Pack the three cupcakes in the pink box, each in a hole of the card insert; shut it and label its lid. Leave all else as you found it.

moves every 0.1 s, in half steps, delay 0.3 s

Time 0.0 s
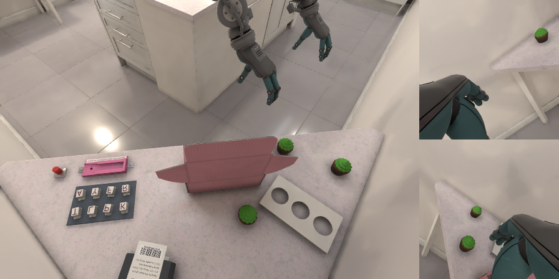C556 R536607372500600501578500437096t515488623i521606624m504606625r487607622e460499421 L600623440500600499423500563096t515512623i521394624m504394625r487393622e652567513

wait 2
Li501500500r500511501
Li502500500m501500500r500542494
Li502500500m502500500r502563467
Lm502500500r503551448
Lr503524456
Lr501504478
Lr500500492
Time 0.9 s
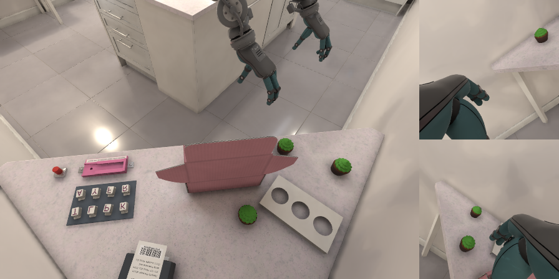C556 R536607372500600501578500437096t515488623i521606624m504606625r487607622e460499421 L600623440500600499423500563096t515512623i523395624m505394625r488437614e652567513

Lr500499496
Lr500499497
Ri501500500r500489501
Ri502500500m501500500r500458494
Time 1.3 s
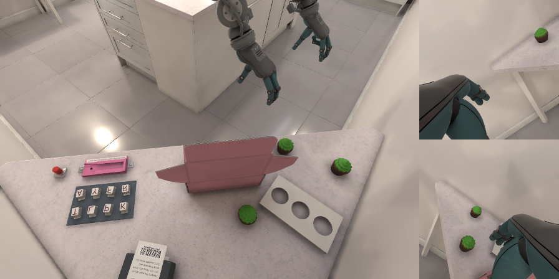C556 R536607372500600501578500437096t515488623i521606624m504606625r487607622e460499421 L600623440500600499423500563096t515512623i523394624m506394625r490461569e652567513

Ri502500500m502500500r502437467
Rm502500500r503449447
Rr502478457
Rr501496479
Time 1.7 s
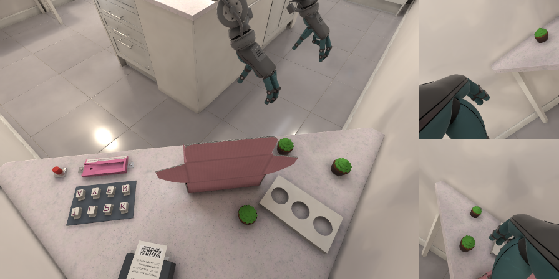C556 R536607372500600501578500437096t515488623i522605624m504606625r487590622e460499421 L600623440500600499423500563096t515512623i523394624m506394625r490460566e652567513

Rr500499493
Rr500500495
B500498497
B500494488
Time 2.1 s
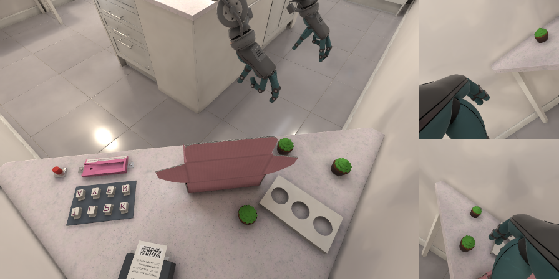C556 R536607372500600501578500437096t515488623i523606624m506606625r490540571e460499421 L600623440500600499423500563096t515512623i523394624m506394625r490460566e652567513

B500489476
B500483464
B501477453
B503471444
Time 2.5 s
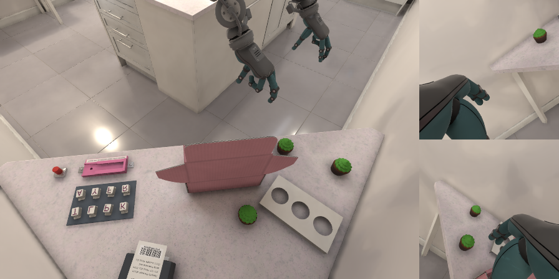C556 R534608371500600501577500436096t515488623i523606624m506606625r490540566e458499421 L599623439500600499424500564096t515512623i523394624m506394625r490460566e652567511

B504467436
B505464430
B507462425
B510461422
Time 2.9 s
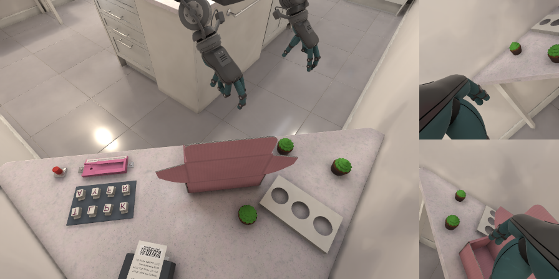C556 R509607365500600501568500427096t515488623i523606624m506606625r490540566e441499425 L583623423500600499433500574096t515512623i523394624m506394625r490460566e645567488

B513462421
B515463422
B516465426
B517468431
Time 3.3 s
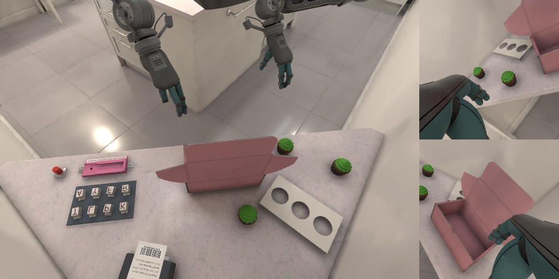C556 R463607360501600501548500412096t515488623i523606624m506606625r490540566e409499437 L549623398500600499453500588096t515512623i523394624m506394625r490460566e622567441

B517473437
B515478445
B513482455
B511487466
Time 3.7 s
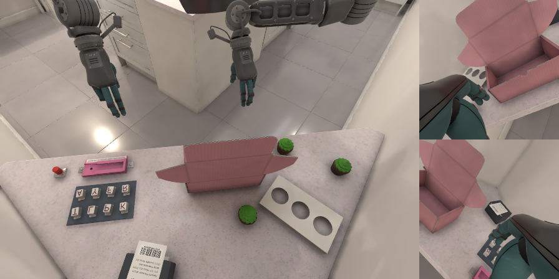C556 R430607362501600500530500405096t515488623i523606624m506606625r490540566e394499445 L521623382500600500471500596096t515512623i523394624m506394625r490460566e605567415

B507492478
B503496490
hold
hold
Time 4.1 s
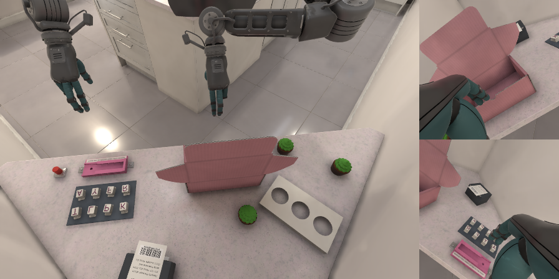C556 R408607366501600500516500401096t515488623i523606624m506606625r490540566e384499454 L501623374500600500485500599096t515512623i523394624m506394625r490460566e589567394

hold
hold
hold
hold
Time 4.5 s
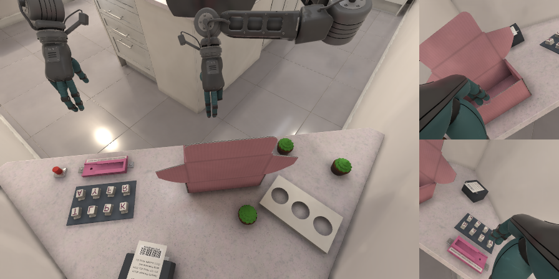C556 R406607367501600501514500401096t515488623i523606624m506606625r490540566e383499455 L499623373500600499486500599096t515512623i523394624m506394625r490460566e587567392

R499502498500498500500
R500504494501496502500e487514498
R499508490501496504500e475528500
R500510487501494504500e470534500
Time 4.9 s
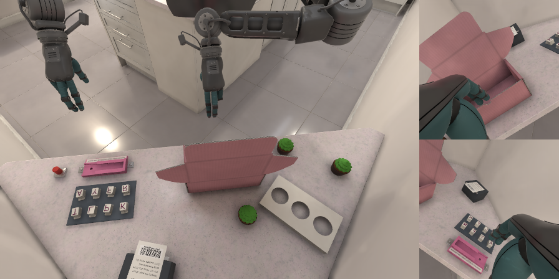C556 R406607367501600501515500401096t515488623i523606624m506606625r490540566e383499455 L499623373500600499487500599096t515512623i523394624m506394625r490460566e587567392

R501512485501490504500e467540497
R504514482502486506500e462548494
R508518480503484508500e460556489
R512520479504482505500e459564487
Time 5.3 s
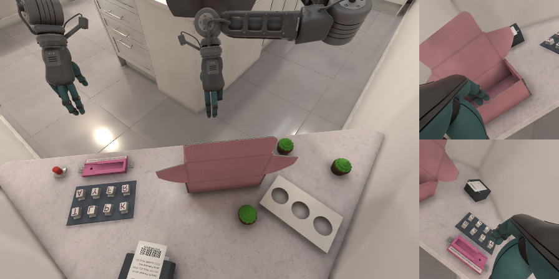C556 R405609364498600501519502402096t515488623i523606624m506606625r490540566e379503454 L499623373500600500487500599096t515512623i523394624m506394625r490460566e587567391

R517522477506480504500e458574483
R524524479506476504500e462580477
R531522479508470504500e467584471
R537522479508466504500e473586465
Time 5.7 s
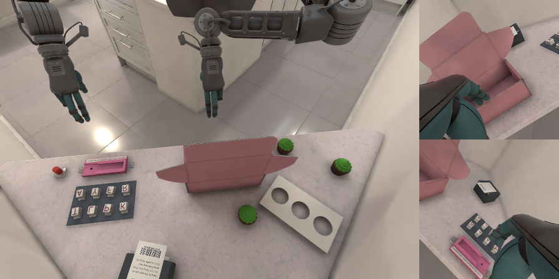C556 R407613360494600503531505405096t515488623i523606624m506606625r490540566e371515452 L499623373500600499487500599096t515512623i523394624m506394625r490460566e587567391

R546520480507464502500e478592461
R555516481508460499500e485594457
R562512483508456499500e493594450
R565508486506452498500
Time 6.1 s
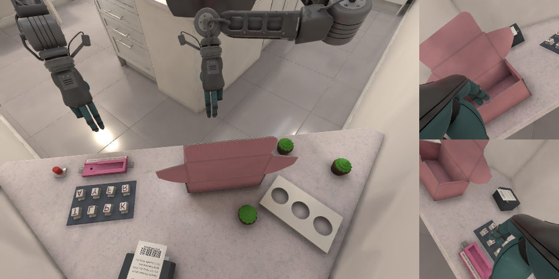C556 R414618356490599507551511415096t515488623i523606624m506606625r490540566e363533446 L499623373500600499487500599096t515512623i523394624m506394625r490460566e587567391

R569502486504450494500
R571500490504450494500
R571496492502450493500e523572443
R570490494499450492500
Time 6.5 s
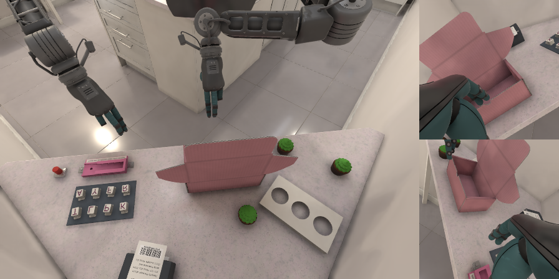C556 R429620352489599508580513441096t515488623i523606624m506606625r490540566e362557433 L499623373500600499487501599096t515512623i523394624m506394625r490460566e587567391

R566486496499452492500
R561486500499454492500
R556486502497458491500
R547486502497464492500
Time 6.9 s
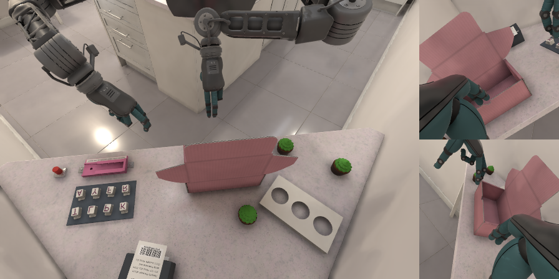C556 R442618350492600505595509470096t515488623i523606624m506606625r490540566e366569424 L499623373500600499487501599096t515512623i523394624m506394625r490460566e587567391

R539486503497470492500
R532488501498476494500
R524492502499482496500
R513496502499488498500
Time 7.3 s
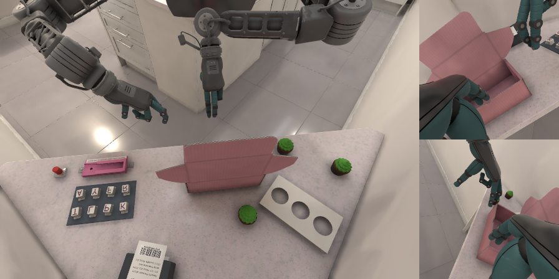C556 R453615351497600501600503499096t515488623i523606624m506606625r490540566e373578414 L499623373500600499486500599096t515512623i523394624m506394625r490460566e587567391

R506498500
hold
hold
R502502499t500502501i500497501m500498500 L505502496500506500500t500498501i501503501m500502500
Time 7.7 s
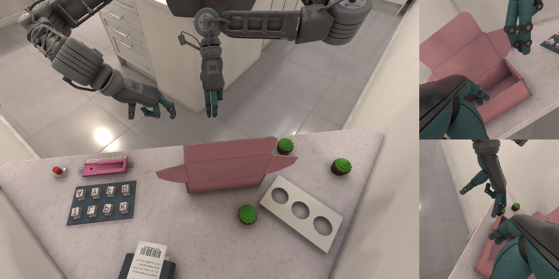C556 R458614351500600500599500511096t515488623i523606624m506606625r490540566e376581410 L499623373500600499487500599096t515512623i523394624m506394625r490460566e587567391

R505504496t500512501i500485501m500488500 L511502490500514500500t500488501i501515501m500512500
R508508493499500498500t500511501 L521504482500522500500t500489501m500512500
R512510492t500513501i501489500m500488500 L528508477500530500500t500487500i500511500m500512500
R516512490t500512500i501490500m500488500 L531510474500538500500t500488500i500511500m500512500
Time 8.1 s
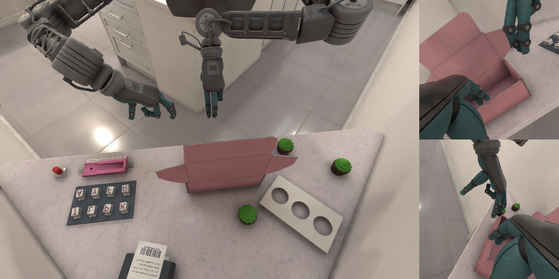C556 R458614351499600500599501511096t515489623i523604625m506605625r490540566e376581410 L500623372500600499490500599096t515511623i524396625m506395625r490460566e588567392

R517514488t500512500i500489500m500488500 L534510471500540500500t500487500i500512500m500512500
R519518483t500511500i500489500m500488500 L536510470501540502500t500486500i500511500m500512500e564482533
R521520482t500511500i500488500m500488500 L536510470501542502500t500488500i500511500m500512500
R524520483t500510500i500495500m500489500 L536508468500542500500t500490500i500505500m500511500
